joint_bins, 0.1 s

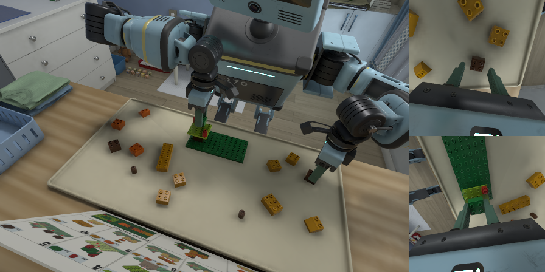R joints 150 32 -93 121 -69 88 -3, 406 -99 100, 0 -1 -100, 100 1 0, 31. L joints 128 61 -80 126 98 -99 -43, 432 265 51, 0 -1 -100, -95 32 0, 52. Torso joints 241. Base. Camera 888 47 552, -67 -18 -72, -32 94 6

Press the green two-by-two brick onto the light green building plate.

126 128 127 130 125 126 129 0 128 128 128 128 128 128 128 121 128 128 128 128
